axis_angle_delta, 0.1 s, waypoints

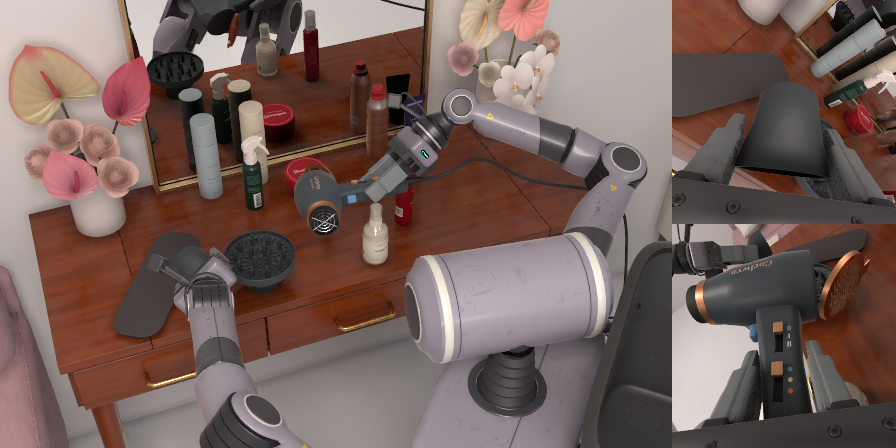R 410 -380 191, 52 66 -54, 57 -74 -36, 42. L 614 -126 133, 54 -67 -51, -43 -74 51, 72. Camera -62 767 1242, 31 -67 -68, -91 -41 -1

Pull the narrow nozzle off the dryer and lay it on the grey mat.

right position: 0.0 0.0 0.1; rotation: -0.53 -0.57 -0.63 0.2; gripper: 3.3
left position: 4.6 1.0 -1.9; rotation: 0.50 -0.84 0.21 14.2; gripper: 6.3
